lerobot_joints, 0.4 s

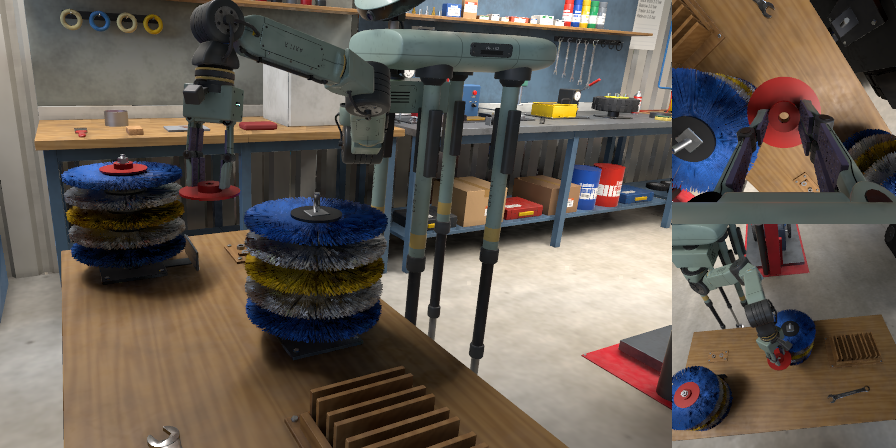R joints -75 117 90 55 74 97 -41, 685 467 300, 9 15 -98, 85 -52 0, 39. Torso joints 611. Base. Camera 773 1347 502, -32 -90 -31, -95 32 4
{"j1.pos": -75.1, "j2.pos": 117.2, "j3.pos": 89.7, "j4.pos": 55.2, "j5.pos": 73.9, "j6.pos": 97.5, "j7.pos": -40.6, "grip.pos": 32, "t1.pos": 610.5, "forward.pos": 0.0, "left.pos": 0.0, "turn_left.pos": 0.0}

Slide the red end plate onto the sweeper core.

{"j1.pos": -82.0, "j2.pos": 114.2, "j3.pos": 70.7, "j4.pos": 55.2, "j5.pos": 82.9, "j6.pos": 109.4, "j7.pos": -19.5, "grip.pos": 24, "t1.pos": 610.6, "forward.pos": -0.2, "left.pos": 0.2, "turn_left.pos": 0.0}
